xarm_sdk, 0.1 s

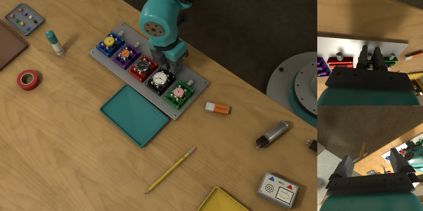R 576 -306 1120, 0 0 -100, 0 100 0, 94. L 749 -14 826, -9 16 -98, -46 87 18, 17. Camera 908 502 1699, -8 -43 -90, -93 36 -9
right.set_servo_cartesian([576.4, -305.7, 1120.2, -180.0, 0.0, -180.0])
right.set_gripper_position(850)
left.set_servo_cartesian([749.5, -14.5, 825.5, 169.4, 0.0, -152.2])
left.set_gripper_position(151)

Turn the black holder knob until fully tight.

right.set_servo_cartesian([576.2, -306.3, 1120.3, -180.0, 0.0, -180.0])
left.set_servo_cartesian([747.8, -11.9, 826.0, 185.5, 0.0, -152.2])
left.set_gripper_position(241)
